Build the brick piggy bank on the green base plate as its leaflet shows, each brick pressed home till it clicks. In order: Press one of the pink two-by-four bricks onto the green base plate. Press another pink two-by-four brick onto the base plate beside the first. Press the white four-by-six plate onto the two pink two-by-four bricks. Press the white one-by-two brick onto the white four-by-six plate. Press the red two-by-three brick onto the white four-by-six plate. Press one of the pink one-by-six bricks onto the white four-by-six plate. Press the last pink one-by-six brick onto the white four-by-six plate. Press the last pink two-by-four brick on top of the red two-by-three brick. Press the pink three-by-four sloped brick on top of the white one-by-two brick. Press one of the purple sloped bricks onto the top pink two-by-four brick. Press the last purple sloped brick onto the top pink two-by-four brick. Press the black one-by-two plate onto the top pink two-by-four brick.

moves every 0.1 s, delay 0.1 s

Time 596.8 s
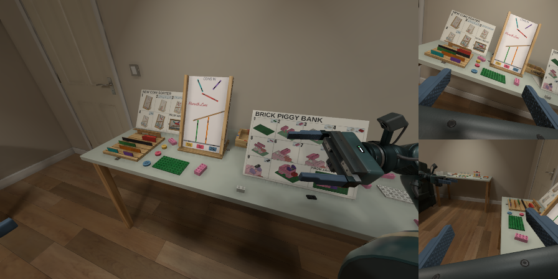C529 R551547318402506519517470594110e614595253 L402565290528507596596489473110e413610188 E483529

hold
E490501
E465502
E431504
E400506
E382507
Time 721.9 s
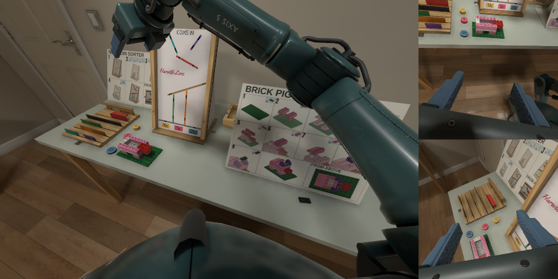C543 R454518362433556549560500580084e553524316 L381558272544564563582500442073e400504178 E495543

R554489508500505500500
R556496508501505500500
R556502508500504500500
R556505508500504500500
R557507508500505500500
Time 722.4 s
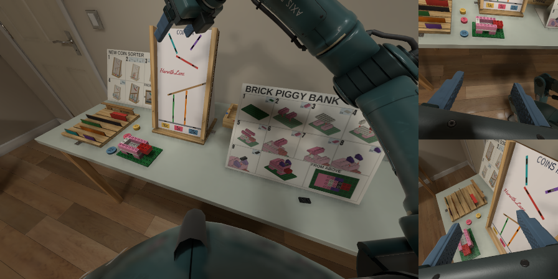C543 R482513366437555555566500575084e576524314 L381558272544564563582500442073e400504178 E495543

R556507507500505500500
R557506507499505499500
R556506507499504499500
R556506508500504499500
R556506508500505500500
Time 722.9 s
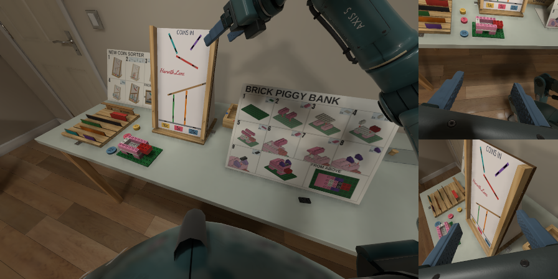C543 R513516369442555560572500569084e597530306 L381558272544564563582500442073e400504178 E495543

R556506508499505500500
R556505507499505499500
R556505507499505499500
R556505507499505499500
R557505508499505499500
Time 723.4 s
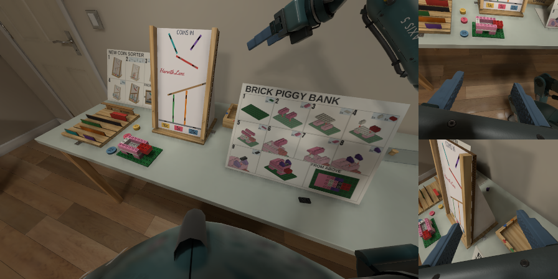C543 R543519373448556565578500563084e612535295 L381558272544564563582500442073e400504178 E495543

R557505508499505499500
R557505508499505499500
R557505507499505499500
R557505507499505499500e511497485
R558505507499505499500
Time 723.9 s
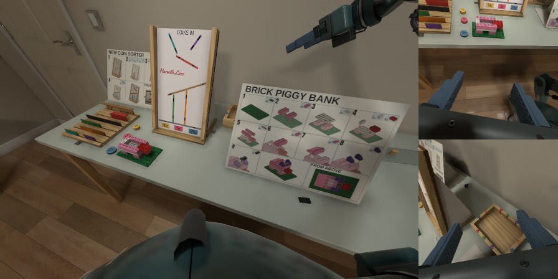C543 R573521376454558568583500556084e621538285 L381558272544564563582500442073e400504178 E495543

R557508506499505498500
R556514505498505498500
R553520503498505499500
R551525501498504499500
R548530498499505499500
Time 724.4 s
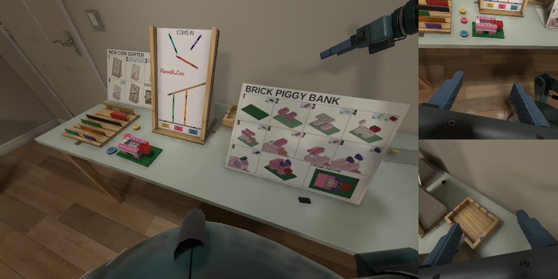C543 R603528378461560570587500549084e625538279 L381558272544564563582500442073e400504178 E495543

R544536497498505499500
R538541495498505499500
R535546493498505499500
R529549491498504499500
R525551490498504499500
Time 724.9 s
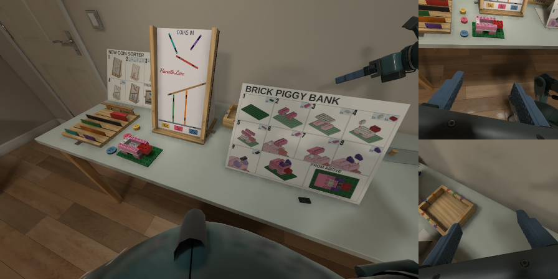C543 R625547376468563571591500541084e630542269 L381558272544564563582500442073e400504178 E495543

R520553489498504499500
R517553488498505499500
R514554488497505499500
R511554487497504499500
R508551487498504500500
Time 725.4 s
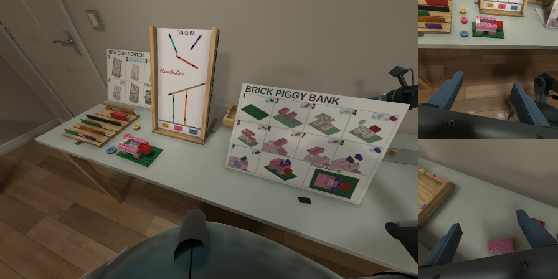C543 R636575371475566571594500533084e633544259 L381558272544564563582500442073e400504178 E495543

R507546488498504500500
R505536491
R502524495
R500512498500501500500
hold
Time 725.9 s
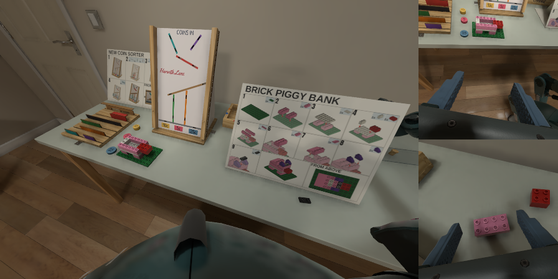C543 R639597366479568570596500528084e634545256 L381558272544564563582500442073e400504178 E495543

hold
hold
R499508506500500499493
R497515510500501499500
R497520508
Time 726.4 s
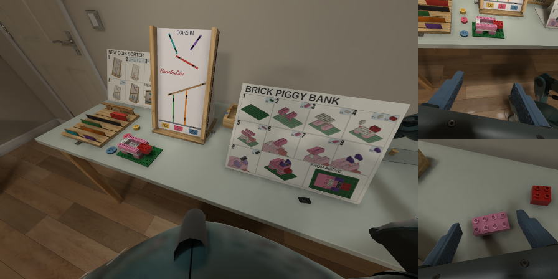C543 R639598367480568571596500527084e634546256 L381558272544564563582500442073e400504178 E495543

R499519503
R500512500
hold
hold
R500499500500500500460
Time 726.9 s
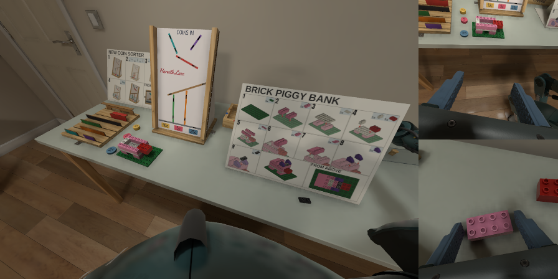C543 R638606369481568571596499526077e633549259 L381558272544564563582500442073e400504178 E495543

R500500500500500500460
R500500500500500500460
R500500500500500500460
R500500500500500500490
R500500500500500500490
R500500500500500500490
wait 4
R500487500
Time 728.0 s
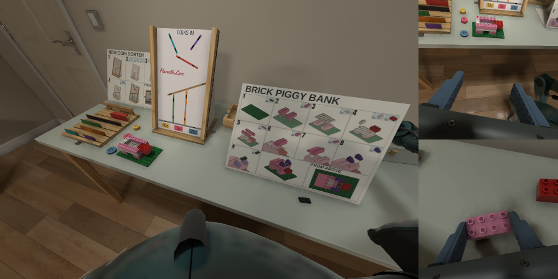C543 R638606369481568571596499526062e633549259 L381558272544564563582500442073e400504178 E495543

R500473501500499500500
R500458501500497500500
R498450502499495500500
R496444502500495500500
R493443502500495500500
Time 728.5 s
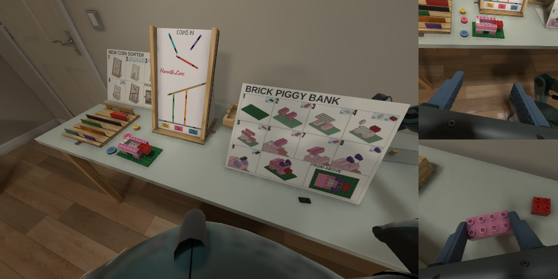C543 R638590369478568570595500530062e633546258 L381558272544564563582500442073e400504178 E495543

R490444502500495500500
R487444503500494500500
R483445504500494500500e497494515
R478446504500495500500
R472449504500495499500
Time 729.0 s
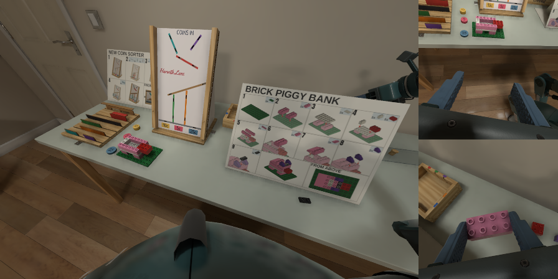C543 R632561370471569567592500540062e632543262 L381558272544564563582500442073e400504178 E495543

R466454504500495500500
R460458504501494500500
R455465504501494500500
R450472505500495500500
R447478505500495500500
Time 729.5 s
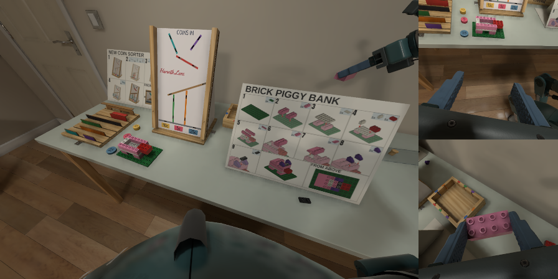C543 R613537372465568564587499549062e628540273 L381558272544564563582500442073e400504178 E495543

R445485505500494501500
R443490505500494501500
R442496504500494500500
R441499503500494500500
R442501503500494501500e486497518
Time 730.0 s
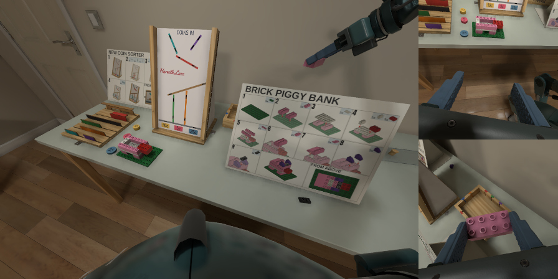C543 R583529374459569560582499557062e622538284 L381558272544564563582500442073e400504178 E495543

R441501502500494501500
R442502500501495501500
R442504499501495500500
R442505498500494500500
R442505497500494501500
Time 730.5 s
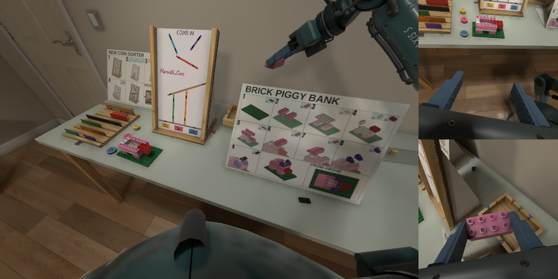C543 R553531376453569556576499565062e613537295 L381558272544564563582500442073e400504178 E495543

R443506495500494501500
R444508493500494500500
R443508492500494500500
R443509491500495500500
R443510489500495501500
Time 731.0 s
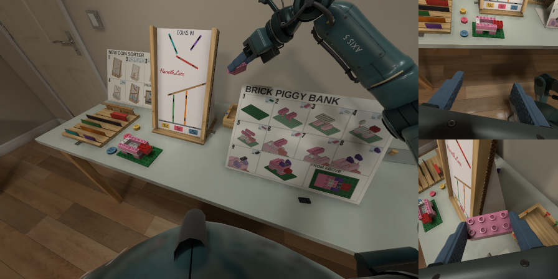C543 R522534373447569550569499573062e600537305 L381558272544564563582500442073e400504178 E495543

R444511488500494501500
R445513487500494500500
R446513485500494500500
R446514484500494501500
R447515483500495501500
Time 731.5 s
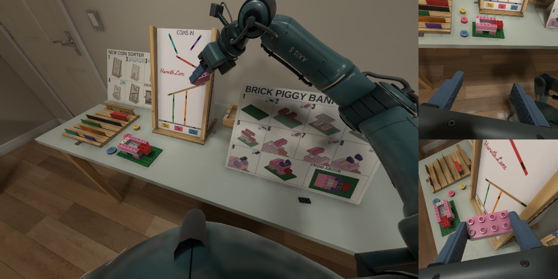C543 R492541367443569545561499579062e583538313 L381558272544564563582500442073e400504178 E495543

R447517482500495500500
R449517482500494500500
R449521482500494501500
R451524482500494501500e466505503
R452527482500494500500e466508501
